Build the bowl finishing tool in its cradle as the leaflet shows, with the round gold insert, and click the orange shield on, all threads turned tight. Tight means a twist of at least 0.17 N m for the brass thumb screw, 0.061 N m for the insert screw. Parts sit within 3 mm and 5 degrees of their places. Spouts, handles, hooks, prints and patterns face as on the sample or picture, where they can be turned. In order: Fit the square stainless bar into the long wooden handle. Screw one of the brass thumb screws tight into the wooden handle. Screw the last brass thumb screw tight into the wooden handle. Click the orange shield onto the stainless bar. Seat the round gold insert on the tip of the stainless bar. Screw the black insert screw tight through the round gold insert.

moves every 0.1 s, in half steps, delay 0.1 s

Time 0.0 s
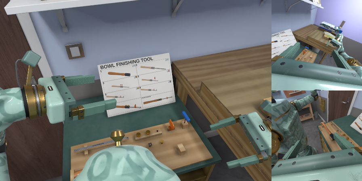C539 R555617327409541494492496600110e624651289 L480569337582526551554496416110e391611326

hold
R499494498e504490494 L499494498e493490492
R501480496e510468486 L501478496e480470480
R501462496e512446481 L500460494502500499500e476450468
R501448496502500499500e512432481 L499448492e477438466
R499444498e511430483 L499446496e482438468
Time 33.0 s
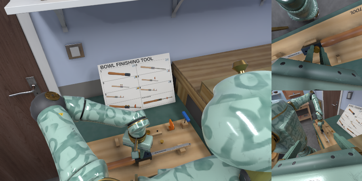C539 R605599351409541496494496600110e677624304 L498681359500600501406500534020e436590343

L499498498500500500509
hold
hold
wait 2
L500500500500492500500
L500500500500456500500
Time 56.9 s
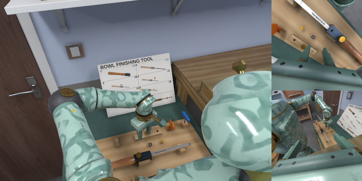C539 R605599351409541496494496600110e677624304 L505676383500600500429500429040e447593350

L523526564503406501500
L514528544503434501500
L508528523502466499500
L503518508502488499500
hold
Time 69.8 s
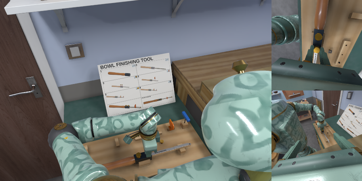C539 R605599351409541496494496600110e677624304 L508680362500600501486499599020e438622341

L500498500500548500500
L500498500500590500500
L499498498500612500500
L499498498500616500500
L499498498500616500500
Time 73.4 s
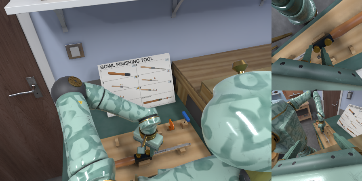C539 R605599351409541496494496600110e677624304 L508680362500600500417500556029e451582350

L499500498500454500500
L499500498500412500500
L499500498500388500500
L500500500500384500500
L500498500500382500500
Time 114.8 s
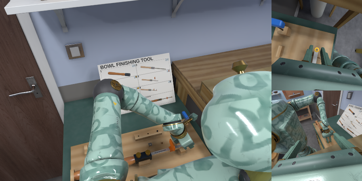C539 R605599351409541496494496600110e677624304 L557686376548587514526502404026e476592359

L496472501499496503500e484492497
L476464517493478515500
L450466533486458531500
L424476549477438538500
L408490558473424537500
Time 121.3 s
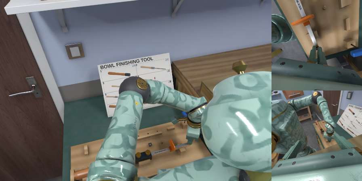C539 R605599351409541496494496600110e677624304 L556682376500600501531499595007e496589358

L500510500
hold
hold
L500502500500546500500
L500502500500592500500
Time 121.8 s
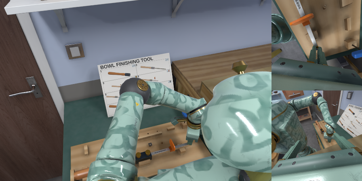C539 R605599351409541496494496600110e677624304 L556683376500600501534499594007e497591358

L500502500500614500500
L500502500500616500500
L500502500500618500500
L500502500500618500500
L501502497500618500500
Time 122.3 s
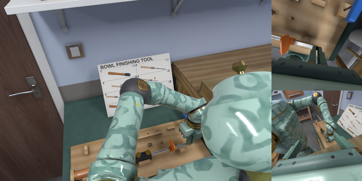C539 R605599351409541496494496600110e677624304 L556684376500600501598500521007e497591358

L501502497502618499500
L501502497502618499500
L499502498500618500500
L499502498500618500500
L499502498500618500500
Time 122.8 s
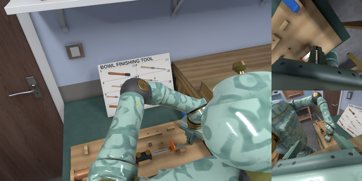C539 R605599351409541496494496600110e677624304 L557684376500600501567501426007e497591358

L499500498500618500500
L499500498500618500500
L499500498500618500500
L499500498500616500500e504496499
L499500498500616500500
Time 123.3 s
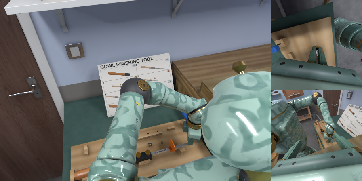C539 R605599351409541496494496600110e677624304 L557684376500600501469501405007e497591358

L499500498500616500500
L499500498500616500500
L499500498500616500500
L499500498500618500500
L499500498500618500500
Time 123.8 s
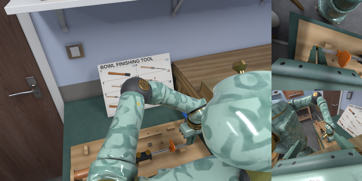C539 R605599351409541496494496600110e677624304 L557684376500600501401500490007e497590358

L500500500500616500500
L500500500500608500500
L500500500500570500500
L500500500500528500500
hold
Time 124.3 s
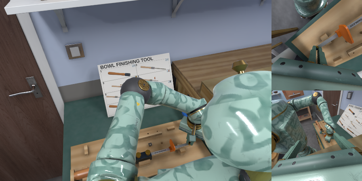C539 R605599351409541496494496600110e677624304 L556684376499600501419499559007e497590358

hold
L500500500500500500509
hold
hold
hold
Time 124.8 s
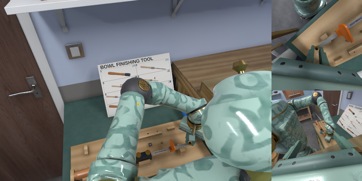C539 R605599351409541496494496600110e677624304 L557684376499600501419499559016e498590358

L499500498502492499500
L499498498500452500500
L500498500500410500500
L500498500500388500500
L499498498500384500500
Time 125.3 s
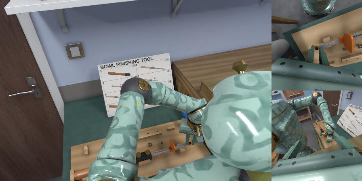C539 R605599351409541496494496600110e677624304 L557684376499600501402499520016e497590358

L499498498500384500500e502496499
L499500498500384500500
L500500500500384500500
L500498500500384500500
L500498500500384500500
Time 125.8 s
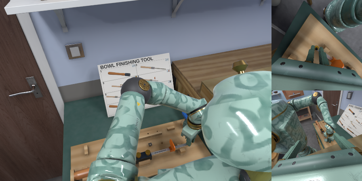C539 R605599351409541496494496600110e677624304 L557684376499600501441500419016e498590358

L500498500502382499500
L499500498502382499500
L497500499500384500500
L497500499500384500500
L500498500500384500500e502498499
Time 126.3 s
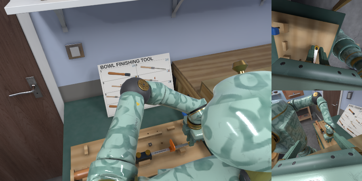C539 R605599351409541496494496600110e677624304 L556684376500600501531501405016e497590358

L500498500500382500500
L500500500500384500500
L499500498500384500500
L499500498500382500500
L499500498500384500500
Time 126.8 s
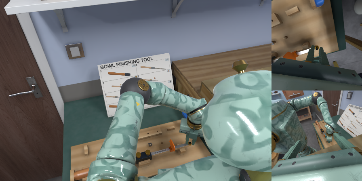C539 R605599351409541496494496600110e677624304 L556683376500600501598501479016e497590358

L500500500500382500500e502498499
L500498500500384500500
L500500500500384500500
L499500498500384500500
L499500498500382500500
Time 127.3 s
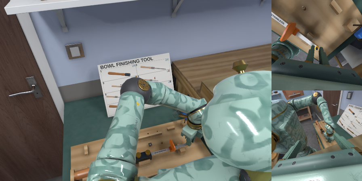C539 R605599351409541496494496600110e677624304 L557684376500600501567499574016e497590358

L499500498500382500500
L500500500500392500500
L500500500500430500500
L500500500500472500500
hold
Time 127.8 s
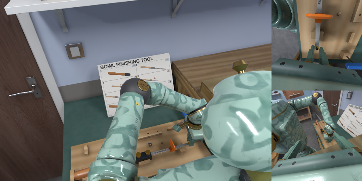C539 R605599351409541496494496600110e677624304 L557684376500600501490499600016e497591358

L497498499500500500494
hold
L500498500500502500497
hold
L500500500500500500497
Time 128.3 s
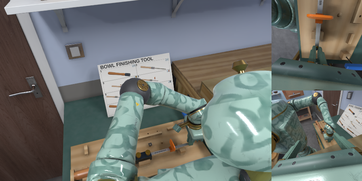C539 R605599351409541496494496600110e677624304 L556684376499600501490499600007e497591358

hold
L499500498500508500500
L499500498500546500500
L499500498500588500500
L500500500500612500500
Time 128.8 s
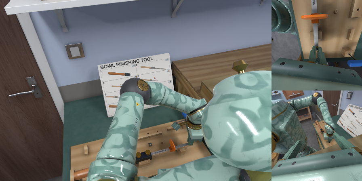C539 R605599351409541496494496600110e677624304 L556684376500600501511499599007e497591358

L500500500500616500500
L499500498500616500500
L499500498500616500500
L499500498500618500500
L500500500500618500500
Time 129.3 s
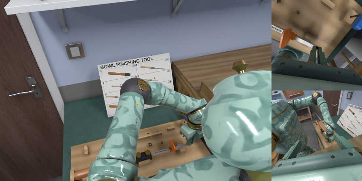C539 R605599351409541496494496600110e677624304 L557684376500600501591500541007e497591358

L500500500500616500500
L497500499500616500500
L497500499500616500500
L497500499500616500500
L497500499500616500500
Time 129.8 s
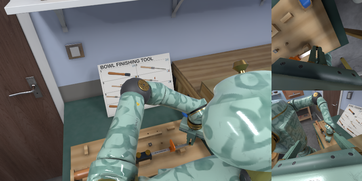C539 R605599351409541496494496600110e677624304 L557684376500600501581501441007e497591358

L497500499500618500500
L497500499500616500500
L498500501500616500500
L498500501500616500500
L497500499500618500500
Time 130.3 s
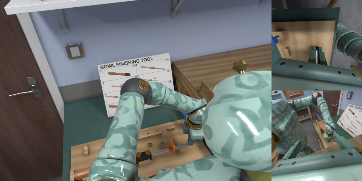C539 R605599351409541496494496600110e677624304 L557684376500600501490501401007e497591358

L497500499500618500500
L497500499500616500500
L497500499500616500500
L497500499500616500500
L498500501500616500500
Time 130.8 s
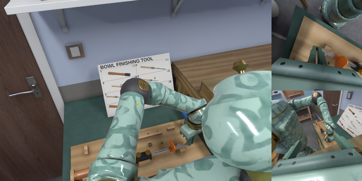C539 R605599351409541496494496600110e677624304 L557684376500600501409500459007e497591358

L498500501500616500500
L500500500502618499500
L499500498502610499500
L499500498500570500500
L500500500500528500500
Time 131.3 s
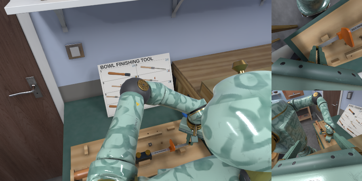C539 R605599351409541496494496600110e677624304 L556684376500600501416499554007e497590358

hold
hold
hold
hold
L502500499500498500509
hold
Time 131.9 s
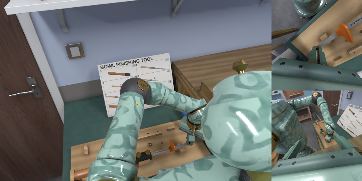C539 R605599351409541496494496600110e677624304 L556684376500600501419499559007e497591358

L499500498500500500500
hold
L500498500500476500500e504494499
L500498500500430500500
L500498500500398500500
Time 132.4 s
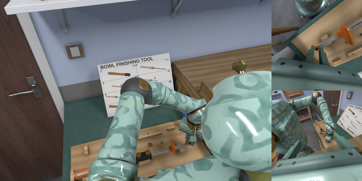C539 R605599351409541496494496600110e677624304 L556684376500600501412499548016e497590358

L499498498500386500500
L499498498500384500500
L500498500500382500500
L500498500500382500500
L500498500499384498500
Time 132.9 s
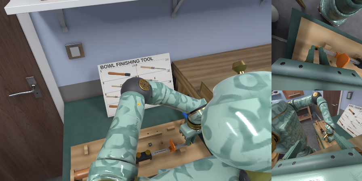C539 R605599351409541496494496600110e677624304 L556684376499600501419500441016e498590358

L499498498500384500500
L499500498500384500500
L500500500500384500500
L500500500500382500500
L498498501500382500500
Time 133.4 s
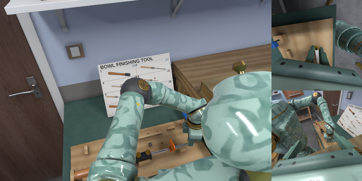C539 R605599351409541496494496600110e677624304 L557684376500600501500501400016e497590358

L499500498500384500500e504494499
L499500498500384500500
L500498500500384500500
L500498500500382500500
L500498500500384500500
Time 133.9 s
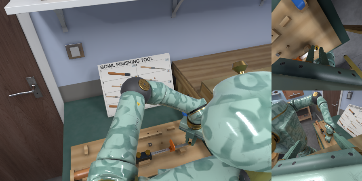C539 R605599351409541496494496600110e677624304 L556684376500600501587500450016e498590358

L499500498500384500500
L500500500500382500500
L500500500500382500500
L500500500500384500500
L499500498500384500500
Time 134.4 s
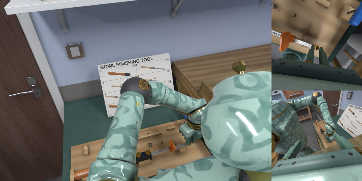C539 R605599351409541496494496600110e677624304 L557684376500600501586499550016e497590358

L499500498500384500500
L500500500500384500500
L500500500500382500500
L499500498500408500500
L499498498500452500500
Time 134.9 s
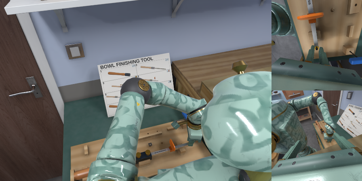C539 R605599351409541496494496600110e677624304 L557684376500600502501498600016e497590358

hold
hold
L500500500500502500494
hold
L499500498500500500496
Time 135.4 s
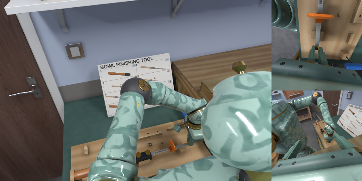C539 R605599351409541496494496600110e677624304 L557684376500600501490498599010e497590358

hold
L499500498500500500497
hold
L499500498500526500500
L499500498500570500500
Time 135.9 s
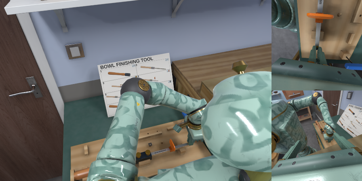C539 R605599351409541496494496600110e677624304 L557684376500600502491498600007e497590358

L500500500500602500500
L498500501500614500500
L500500500500616500500
L500500500500618500500
L500500500500618500500
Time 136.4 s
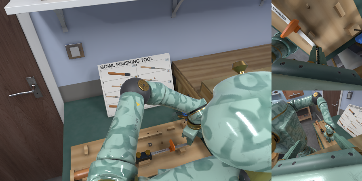C539 R605599351409541496494496600110e677624304 L557684376500600501574499567006e497591358

L500500500500616500500
L500500500500616500500
L500500500502618499500
L500500500502616499500
L500500500500616500500
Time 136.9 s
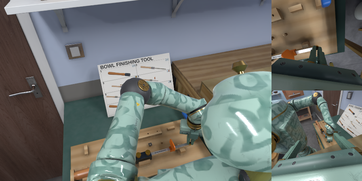C539 R605599351409541496494496600110e677624304 L557684376500600501595501469006e497591358

L500500500500618500500
L499500498500616500500
L499500498500616500500
L499500498500616500500
L500500500500618500500
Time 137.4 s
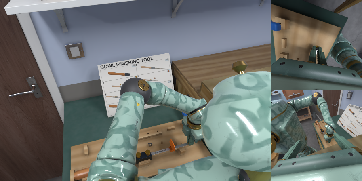C539 R605599351409541496494496600110e677624304 L557684376500600501511501401006e497591358

L500500500500618500500
L500500500500616500500
L499500498500616500500
L499500498500616500500
L499500498500616500500e504496499
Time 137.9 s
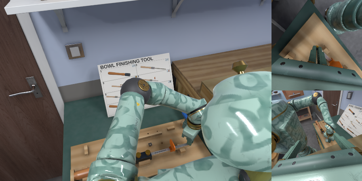C539 R605599351409541496494496600110e677624304 L557684376500600501426500433006e497591358

L500500500500616500500
L500500500500616500500
L500500500500616500500
L500500500500616500500
L500500500500592500500
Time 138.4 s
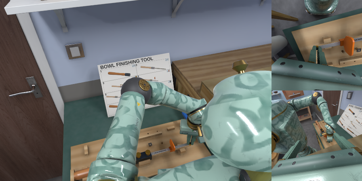C539 R605599351409541496494496600110e677624304 L557684376500600501408499540006e498590358

L499500498500548500500
L499500498500514500500
hold
hold
L500500500500498500510
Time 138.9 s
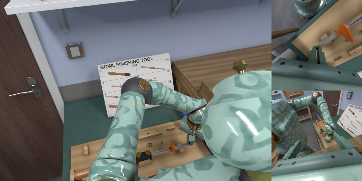C539 R605599351409541496494496600110e677624304 L557684376500600501419499559006e498590358

hold
hold
hold
L499500498500476500500
L499498498500432500500
L500498500500398500500
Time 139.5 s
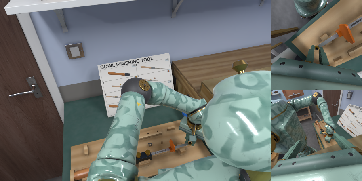C539 R605599351409541496494496600110e677624304 L557684376500600501415499553016e498590358

L500498500500384500500
L499498498500382500500
L497498499500382500500
L498498501500384500500e502494499
L500500500500384500500
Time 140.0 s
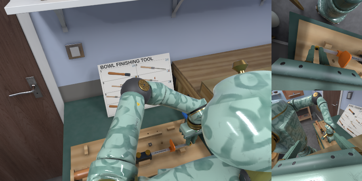C539 R605599351409541496494496600110e677624304 L557684376500600501409500459016e497590358

L502500499500384500500
L499498498500384500500
L499498498500384500500
L500498500502384499500
L500500500500384500500
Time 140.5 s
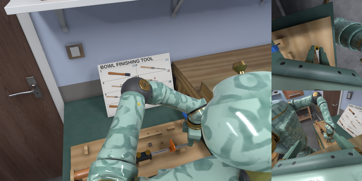C539 R605599351409541496494496600110e677624304 L556684376500600501490501401016e498590358

L499500498500382500500
L499498498500382500500
L500498500500384500500
L500498500500384500500
L499500498500384500500
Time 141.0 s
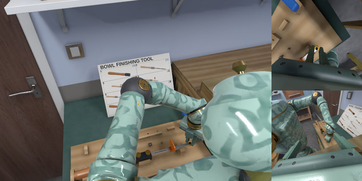C539 R605599351409541496494496600110e677624304 L557684376500600501587501450016e498590358

L499500498500384500500
L500500500500384500500
L500500500500382500500
L499500498500382500500
L499500498500384500500
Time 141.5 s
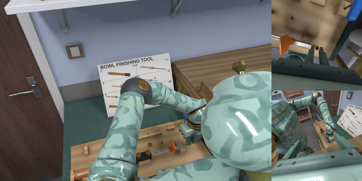C539 R605599351409541496494496600110e677624304 L557684376500600501591500541016e497590358

L499500498500384500500
L500500500500382500500
L499500498498382501500e502500499
L499500498498408501500
L498500501500454500500
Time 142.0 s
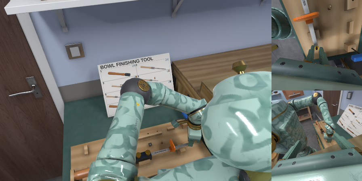C539 R605599351409541496494496600110e677624304 L557684376500600501501499600016e498591358

hold
hold
L499498498500500500494
hold
L499500498500500500496
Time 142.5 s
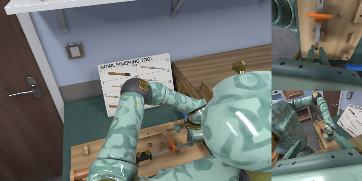C539 R605599351409541496494496600110e677624304 L557684376500600501489499599011e497591358

L500500500
L500500500500502500497
hold
L500500500500524500500
L500500500500568500500
